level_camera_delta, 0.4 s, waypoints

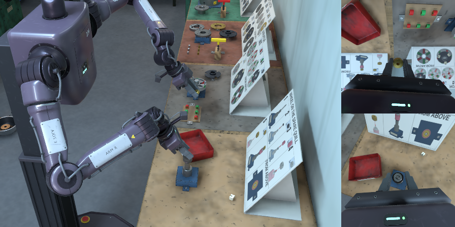R 47 942 1101, 58 80 14, 24 -1 -97, 38. L 91 898 1434, 61 79 -1, 15 -11 98, 27. Base. Camera 1082, -1 57 82, 100 1 0

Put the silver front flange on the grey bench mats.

R500500500500500500462 L500500500500500500473 B500500500
